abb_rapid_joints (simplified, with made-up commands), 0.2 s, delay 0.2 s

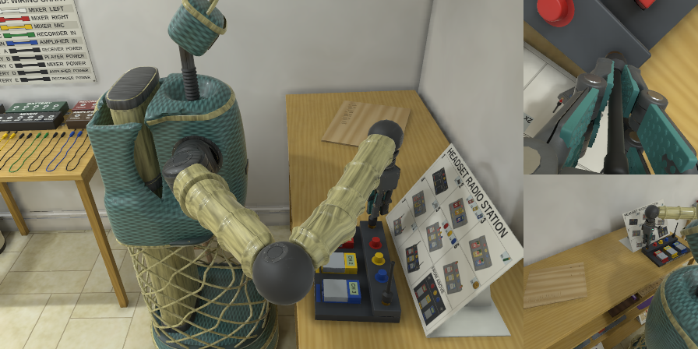R joints 107 60 87 123 -77 -96 38, 599 -242 106, 2 -1 -100, -44 90 -2, 8. Torso joints 512. Base. Camera 388 -1216 901, -9 82 -57, 100 8 -5
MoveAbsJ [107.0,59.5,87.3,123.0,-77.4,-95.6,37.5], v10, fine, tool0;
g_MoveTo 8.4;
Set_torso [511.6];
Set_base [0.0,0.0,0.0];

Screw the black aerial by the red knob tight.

MoveAbsJ [109.8,60.0,83.9,122.2,-76.5,-95.1,85.3], v80, fine, tool0;
g_MoveTo 0.5;
Set_base [0.1,0.0,0.0];
